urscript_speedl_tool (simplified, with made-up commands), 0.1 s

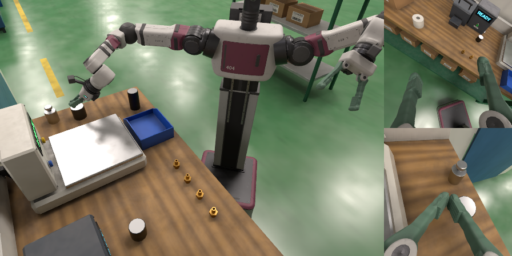R -501 686 913, -77 64 -1, -2 -1 100, 0. L 409 433 613, -51 63 -58, -85 -45 27, 100. Camera 1656, 0 67 74, 100 0 0

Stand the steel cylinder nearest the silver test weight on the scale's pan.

right: speedl(in_tool([-0.036, 0.082, -0.008, -0.20, 0.00, 0.17]), a=5)
right: rq_move(214)
left: speedl(in_tool([0.000, 0.000, 0.000, 0.00, 0.00, 0.00]), a=5)
left: rq_move(0)
